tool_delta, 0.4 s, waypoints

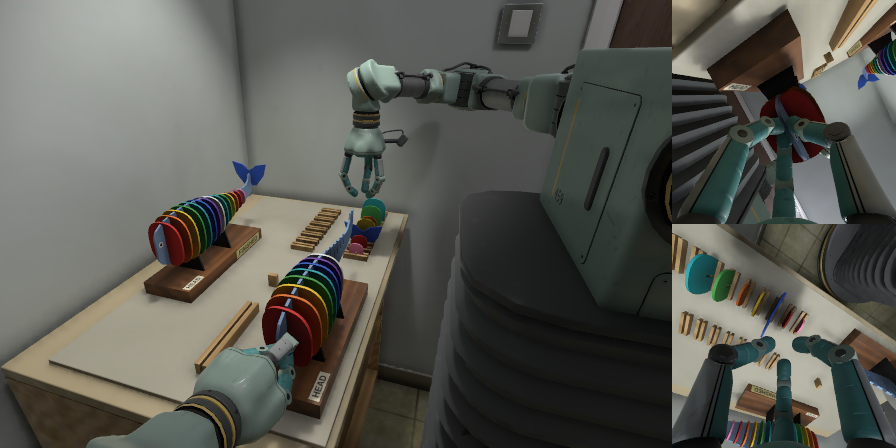R 68 301 812, 0 100 -1, -29 -1 -96, 24, tips 0 -20 147, 17 10 146, -17 10 146. L -64 357 351, 28 36 89, -95 1 30, 0, tips 0 11 145, 5 -3 145, -5 -2 145. Base. Camera 472, 1 43 90, 100 -1 0

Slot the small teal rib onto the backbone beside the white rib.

R499369549501500500499t500500500i501500500m499500500 L500500500500500500525t500478486i473515475m527515475
